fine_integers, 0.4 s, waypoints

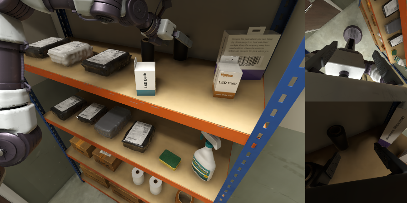R 269 -759 1488, 29 -78 -55, -88 -44 17, 100. L 310 -20 1538, 0 0 -100, 0 -100 0, 104. Camera -292 -492 1686, 76 -22 -62, -29 -96 -2
26851,-75857,148758,20329,-11282,9469,10000,30994,-1959,153825,-31404,1,41,10400

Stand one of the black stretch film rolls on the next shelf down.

34945,-78772,146415,21925,-9290,13215,9999,30882,-1997,153861,-31411,0,18,10400
